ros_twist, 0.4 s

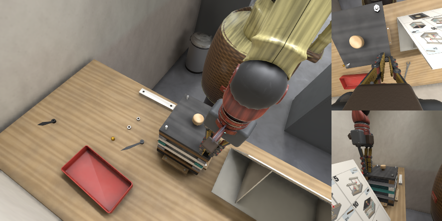R 549 74 196, 0 0 -100, 4 100 0, 12. Base. Camera 813 65 695, -48 -27 -83, -60 80 8

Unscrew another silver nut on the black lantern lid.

twist: {linear: {x: 0.001, y: 0.000, z: 0.000}, angular: {x: 0.00, y: 0.00, z: 0.01}}
gripper: {position: 0.028}
cmd_vel: {linear: {x: 0.000, y: 0.000}, angular: {z: 0.000}}
